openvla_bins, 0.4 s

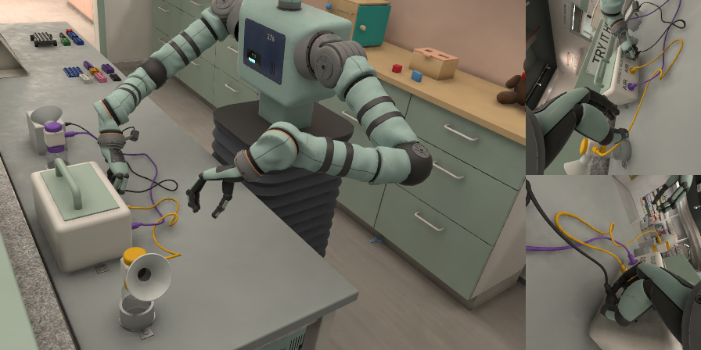R -368 48 1164, -35 88 32, 57 47 -68, 2, tips 16 29 90, 15 48 91, 6 38 53. L -114 69 959, -32 91 24, 94 34 -4, 26, tips 12 -20 105, 18 -59 105, 4 -59 105. Base. Camera 708, 11 -86 -51

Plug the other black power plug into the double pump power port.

127 128 128 128 128 128 0 128 133 125 129 124 125 128 128 128 128 128 128 128 128 128 83 128 128 128 128 128 128 128 128 128 128 128 128
